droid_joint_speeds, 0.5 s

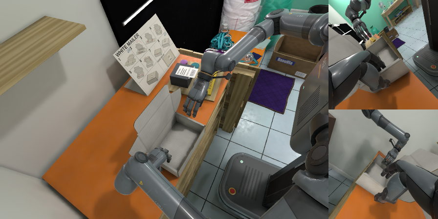R joints 48 56 -61 123 80 -40 -20, 465 30 982, 7 24 -97, 7 97 24, 62, tips 16 9 124, 27 85 125, 6 90 127, -16 85 121. L joints 15 55 -10 95 100 -90 -76, 493 310 923, -1 -11 -99, 7 99 -11, 31, tips 17 -23 124, 26 -71 125, 6 -70 124, -15 -72 121. Torso joints 720. Camera 290 452 1641, 38 -44 -81, -86 -48 -14

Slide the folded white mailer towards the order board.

[-0.06, 0.20, 0.10, 0.14, 0.15, 0.00, -0.09, 0.21, 0.000, -0.005, 0.000, 0.000, 0.005, 0.000, 0.000, -0.001, -0.002, 0.000, 0.005, 0.000, -0.01, -0.03, -0.03, -0.05, -0.03, 0.02, -0.05, 0.67, 0.000, 0.000, 0.000, 0.000, 0.000, 0.000, 0.000, 0.000, 0.000, 0.000, 0.000, 0.000, 0.001]
